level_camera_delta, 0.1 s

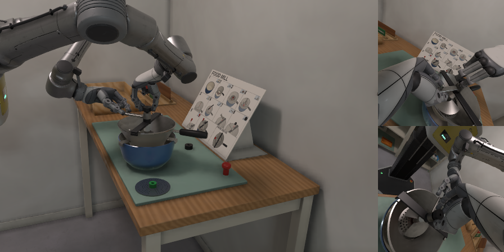R -129 339 1126, 6 96 29, -96 -2 28, 24, tips 15 30 134, 26 71 135, 6 71 135, -11 46 60. L -211 362 1151, 77 50 -39, -46 0 -89, 8, tips 16 -34 134, 17 -68 136, 7 -47 80, -11 -43 71. Base. Camera 560, 1 34 94, 100 -4 0

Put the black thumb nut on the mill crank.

R498501499502554500485t500517495i499493498m500493498r500499500 L500500500500500500499t500500500i500501500m500500500r500500500 B500500500
